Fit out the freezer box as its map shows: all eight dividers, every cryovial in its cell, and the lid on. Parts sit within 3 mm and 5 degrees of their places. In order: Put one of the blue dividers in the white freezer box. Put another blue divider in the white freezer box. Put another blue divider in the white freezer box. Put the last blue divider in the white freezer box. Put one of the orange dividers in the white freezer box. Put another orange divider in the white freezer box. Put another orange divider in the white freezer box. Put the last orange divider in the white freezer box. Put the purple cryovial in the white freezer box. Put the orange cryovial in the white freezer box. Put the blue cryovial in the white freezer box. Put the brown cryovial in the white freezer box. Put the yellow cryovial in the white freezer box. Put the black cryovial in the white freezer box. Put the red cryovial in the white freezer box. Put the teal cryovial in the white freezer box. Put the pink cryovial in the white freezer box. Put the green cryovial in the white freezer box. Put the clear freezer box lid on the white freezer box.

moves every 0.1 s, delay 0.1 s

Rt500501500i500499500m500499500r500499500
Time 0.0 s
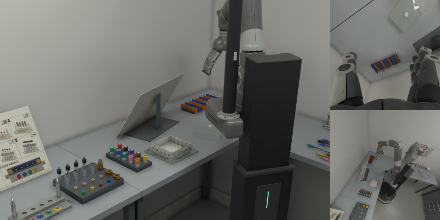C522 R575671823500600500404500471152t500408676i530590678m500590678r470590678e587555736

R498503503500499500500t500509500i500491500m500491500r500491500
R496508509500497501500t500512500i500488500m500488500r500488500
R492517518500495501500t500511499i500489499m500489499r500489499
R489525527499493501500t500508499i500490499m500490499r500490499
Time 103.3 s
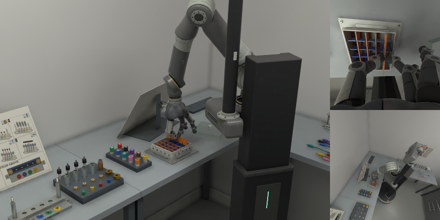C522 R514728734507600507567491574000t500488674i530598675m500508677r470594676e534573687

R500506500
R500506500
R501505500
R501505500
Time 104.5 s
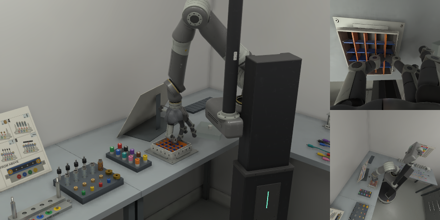C522 R514733734506600507567491574000t500488674i530598675m500508677r470594676e530575690

R500498500t500505498m500493497
Rt500499500i500501500m500501500
R501499500t500498500i500501500m500502500
Rt500498500
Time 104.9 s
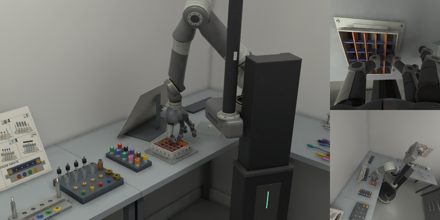C522 R514732734506600507567491574000t500487675i530598675m500510678r470594676e530575690

R500499500
Rt500499500i500503498m500502500r500504498
R500498500t500499500
R500492500
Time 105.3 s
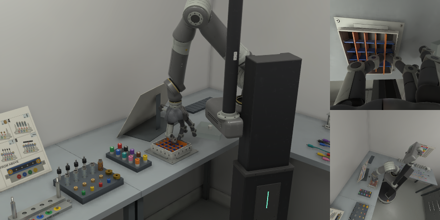C522 R514732734506600507567491574003t500485675i530599675m500511677r470596675e530575690

R499484499i500513492m500502500r500514493
R491477495500497500500i500516490m500502500r500518490
R481475490500492500500t500495501i500516489m500506501r500516490e520488490
R468484483500487500500t500489501i500513490m500511501r500515489e512491500
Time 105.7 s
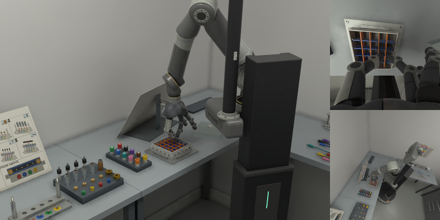C522 R511724732505600507564491576006t500485675i530613667m500513678r470611667e536571686

R460495479500484500500i500509493m500510500e500499505
R456500477499483500500i500506495e492506501
R456500476499483500500r500504497e490509495
R457500476499483501500m500501500e489510493
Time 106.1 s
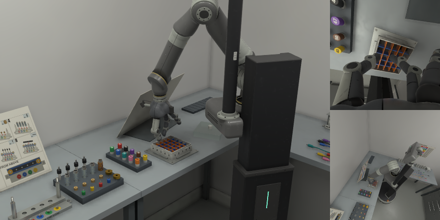C522 R493721723504600507544492590026t500475676i530624658m500523678r470622659e537570686

R457500477499484501500i500503497
R457500477499484501500
R459500477499484501500
R465503481499486500500
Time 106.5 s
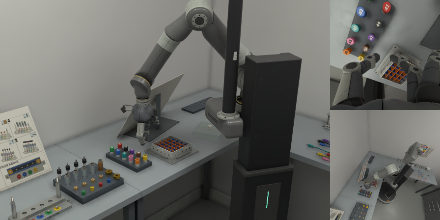C522 R474722712501600507519493598027t500474676i530622660m500524678r470625657e532576682

R473506486499489500500
R484507492499494501500
R493505496499497501500
R498503499
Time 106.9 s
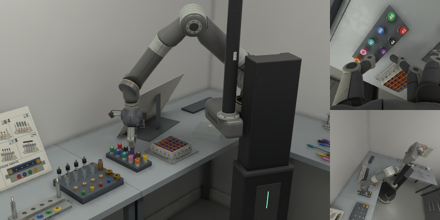C522 R464724707501600507505493600027t500474676i530622659m500524678r470625657e526581681

R500502500
hold
hold
hold
hold
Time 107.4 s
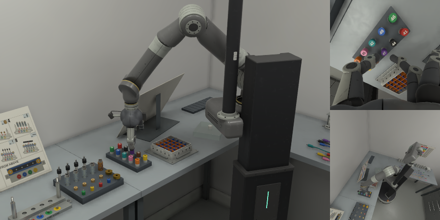C522 R463725707500600506505494600027t500474676i530622659m500524678r470625657e525582681

R499508500
R499516500500499500500
R499517500
R500513500
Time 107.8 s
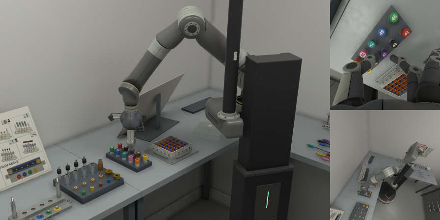C522 R463728707501600506504494600027t500474676i530622659m500524678r470625657e523584681

R501508500500500501500
hold
hold
Rt500505500i500503497m500496500
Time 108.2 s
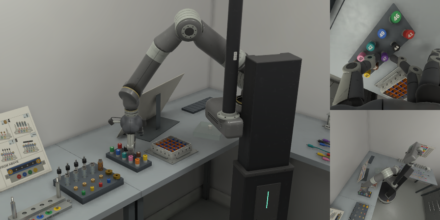C522 R463732707500600506504494600027t500474676i530622659m500524678r470625657e521586682

hold
Rt500505500m500496500
Rt500505500i500503497m500496500
Rt500505500m500496500
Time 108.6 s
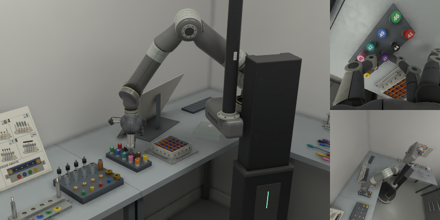C522 R463732707500600506504494600019t500478676i530621660m500520678r470625657e521586682

Rt500501499m500499499
Rt500503498i500502498m500494497r500498501
Rt500506497i500498501m500489496r500494505
Rt500507497i500494505m500488496r500493506
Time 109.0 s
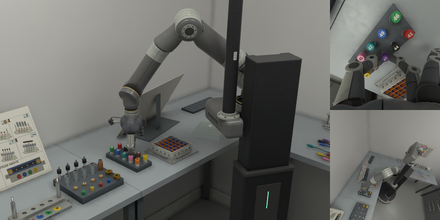C522 R463732707500600506504494600016t500480676i530620661m500519677r470623658e521586682

Ri500493505m500489497r500492506
Ri500495504r500492506
Ri500495503r500492506
Ri500494504r500492505
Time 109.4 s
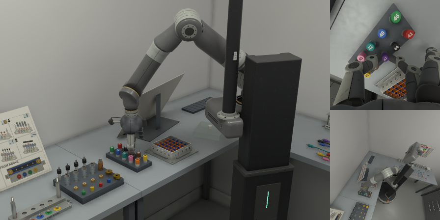C522 R463732707500600506504494600015t500480675i530612668m500518678r470614666e521586682

R500498500r500492505
R500492500i500494503r500492505
R501484500r500492505
R502474501i500496502r500492504
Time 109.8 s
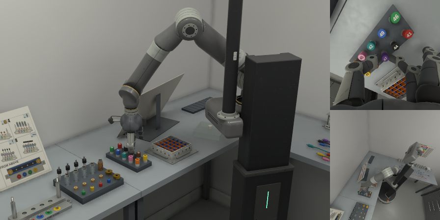C522 R463730707500600506504494600015t500480675i530604672m500518678r470604672e522585682

R504468502500501500500i500495503
R516471508500506500500i500494503
R530480514500511499500i500496502r500496501e522478510
R538490519500514499500e519481512
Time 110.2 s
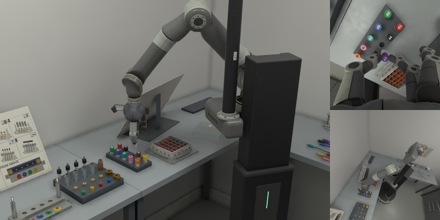C522 R468718709500600506510494599015t500480675i530598675m500518678r470597675e530577682

R542497521500516499500i500498501r500498501e517485509
R544500522501517499500e515487508
R544500523501516499500e514488508
R543500523500516499500
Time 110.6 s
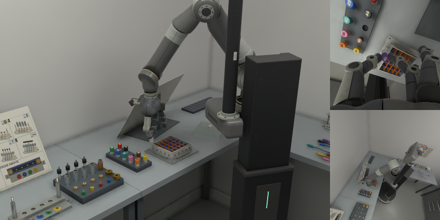C522 R487716718502600506534493594015t500480675i530596676m500518678r470595676e539569687

R542500524500516499500
R541500526501516499500
R540501526501516499500
R533505523500514499500
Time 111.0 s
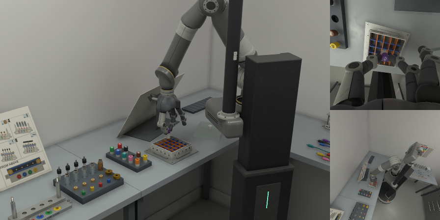C522 R506716730504600506556493582015t500480675i530596676m500518678r470595676e545564692

R525508519500510499500
R515509511500506499500
R507508504
R502505501501501499500
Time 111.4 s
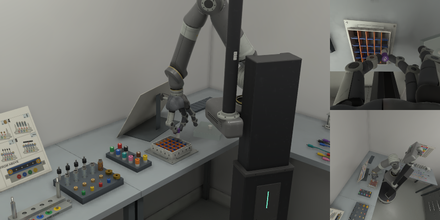C522 R516719736505600504567493574015t500480675i530596676m500518678r470595676e544563698

R500503500
hold
hold
hold
R501505499
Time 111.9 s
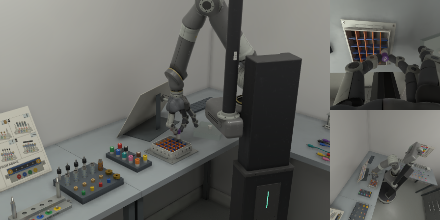C522 R516721736506600505568492573015t500480675i530596676m500518678r470595676e543565698

R501511499501499500500
R501515500
R501516500501500500500
R500514500
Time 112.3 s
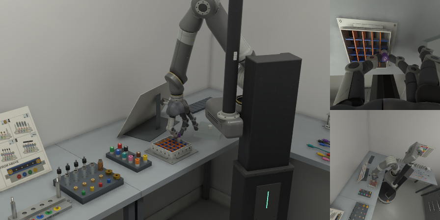C522 R516726736506600506567491574015t500480675i530596676m500518678r470595676e539567698

R500512499
R500509500
R500505500t500505499m500492497
R500502500t500502499m500497499
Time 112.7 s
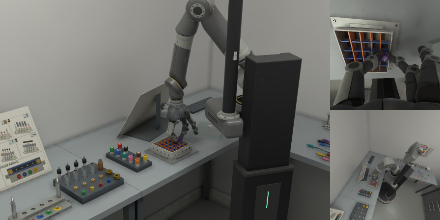C522 R516731736506600507567491574015t500480675i530596676m500518678r470595676e534570700

Rt500499500m500501500
Rt500498500m500502501
Rt500497500m500503500
hold
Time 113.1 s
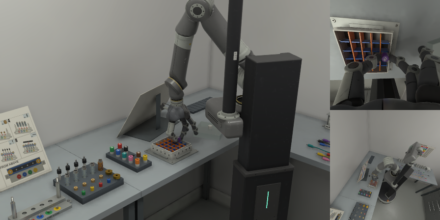C522 R516731736506600507567491574018t500478676i530596676m500520678r470595676e533570701

hold
hold
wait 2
R500492500
R499484499
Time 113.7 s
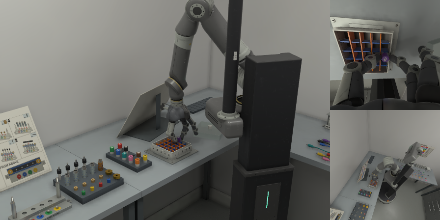C522 R516731736506600507567491574022t500476676i530596676m500522677r470595676e533571701

R494479492500497500500i500512493r500512494
R486478483500493500500t500498500i500517490m500502500r500517491
R476486473500490500500i500518489r500517490
R470496466500487500500t500498500i500516489r500516489
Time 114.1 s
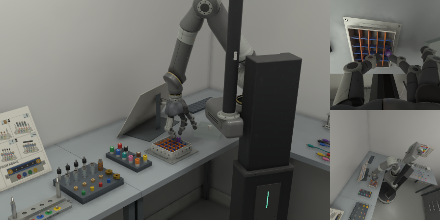C522 R513723732505600507563491577023t500476676i530605671m500522677r470604672e541566695

R468501463499486500500i500512490r500514490
R467500462499485500500t500499500i500509493r500511492e497505490
R468499463499485500500e496504496
R468500463499486501500r500502498e494505496
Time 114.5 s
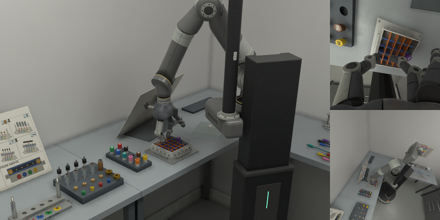C522 R499721716504600507545492589026t500474676i530622659m500524677r470622659e541568687

R468500462499486501500e492506497
R468500462499486501500r500503497e491507495
R468500463499486501500e490510492
R469501464498486500500e489510496
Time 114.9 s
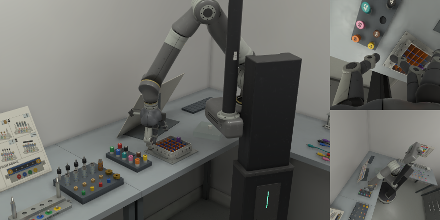C522 R484721699502600507525492597027t500474676i530624657m500524677r470622660e537571684

R473504468498487500500e487511498
R478507476499490501500e488511496
R487509486499495501500
R495508494499498501500
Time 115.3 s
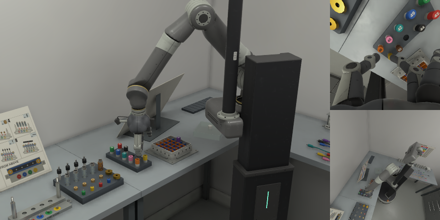C522 R472723685501600506506493600027t500474676i530624657m500524677r470622659e532576681

R499505499
R501503500500500500500
R501501500
hold
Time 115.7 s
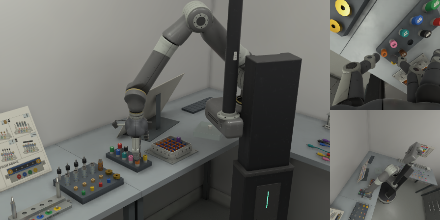C522 R470726684500600506504494600027t500474676i530624657m500524677r470622659e530578681

hold
hold
R500507500
R500513500
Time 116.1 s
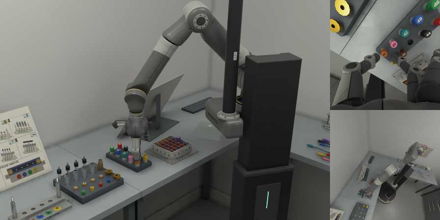C522 R470726684500600506504494600027t500474676i530624657m500524677r470622659e530578681

R500514500
R500511500500500501500
R500507500
hold
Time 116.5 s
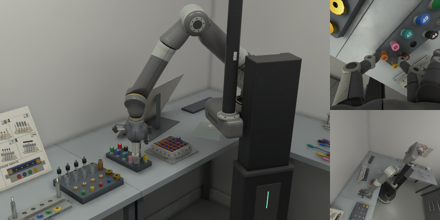C522 R470732684500600506504494600027t500474676i530624657m500524677r470622659e527581680

hold
Rt500504500m500497500r500503497
hold
Rt500504500m500496500
Rt500504500m500496500r500503497
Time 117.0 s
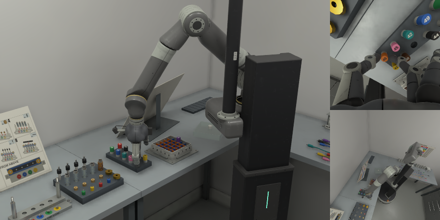C522 R470732684500600506504494600023t500476676i530624657m500522677r470622660e526582680

Rt500504500
Rt500501500m500496500
Rt500502499m500497499r500503497
Rt500504498i500497503m500493497r500500499
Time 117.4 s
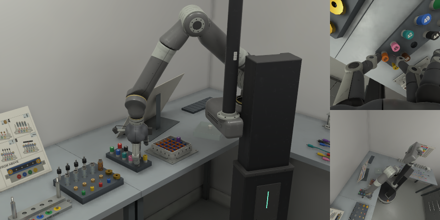C522 R470732684500600506504494600018t500479676i530624657m500520678r470621660e526582680

Rt500507497i500493506m500490496r500496503
Ri500492506r500493505
Rt500507498i500492506m500490497r500494504
Ri500492506r500497502
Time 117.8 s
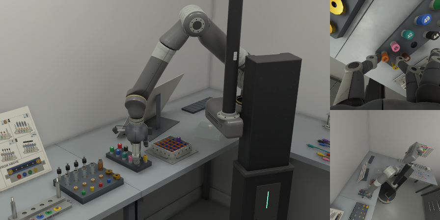C522 R470732684500600506504494600015t500480675i530618662m500518677r470613667e526582680

Ri500492505r500500499
R501498500i500492505r500502499
R501491500i500492505
R500481500i500492505
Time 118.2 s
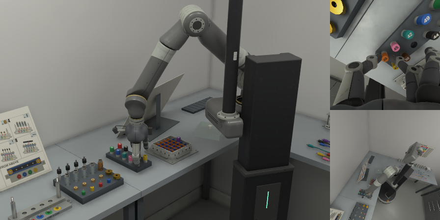C522 R470732684500600506504494600015t500480675i530608669m500518677r470605672e527581680

R502470502500499500500i500492505
R505464504500497500500
R513472512500491499500
R522484521501485499500
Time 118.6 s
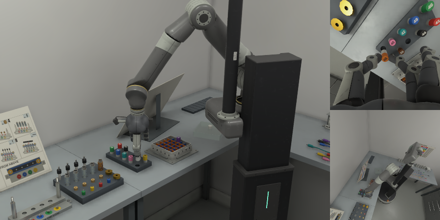C522 R471720684499600506501494600015t500480675i530600675m500518677r470608671e534574682

R526494525501483500500
R528498525500482500500
R529500525500482499500
R528500526501482499500
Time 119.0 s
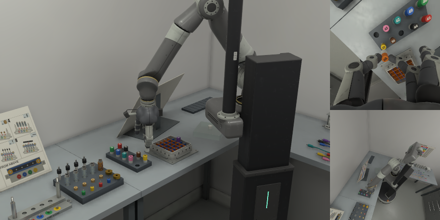C522 R482716694498600506476493597015t500480675i530599675m500518677r470608671e542566690

R528500525501481499500
R528500525501482499500
R528500526501482500500
R528500525501482500500
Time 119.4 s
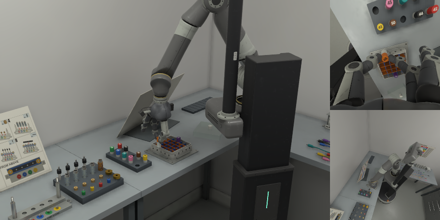C522 R495716706497600507449493586015t500480675i530599675m500518677r470608671e548562699

R526503523500484499500
R522506519500487499500
R514508513501491500500
R507509506501496500500
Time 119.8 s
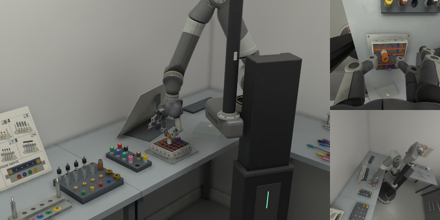C522 R506717716495600506429492570015t500480675i530599675m500518677r470608671e552559706

R502507502500499499500
R500504501
R500501501500500500500
hold
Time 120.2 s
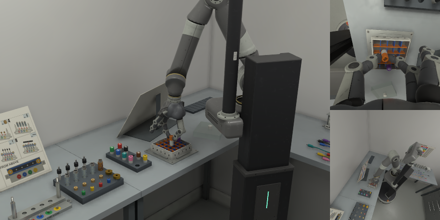C522 R508720718495600506427492567015t500480675i530599675m500518677r470608671e550560707

hold
hold
R501506499500500501500
R501512499
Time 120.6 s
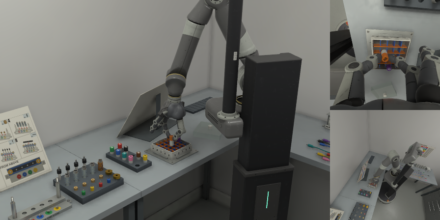C522 R508720718495600506427492567015t500480675i530599675m500518677r470608671e550560707

R501515500500500501500
R500515500
R501514500
R500512500
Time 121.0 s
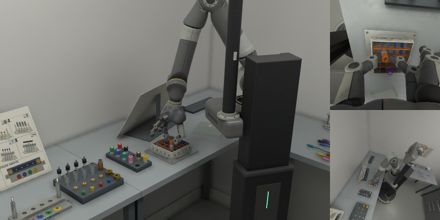C522 R508726718494600506427491567015t500480675i530599675m500518677r470608671e543564707

R500508500
R500505500t500505498m500492497
Rt500502499m500497499
R501501500t500499500m500501500
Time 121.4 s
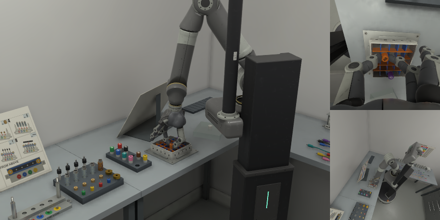C522 R508730718493600506427491567015t500480675i530599675m500518677r470608671e539566707

Rt500498500m500502500
Rt500498500m500502500
Rt500498500
R500500500
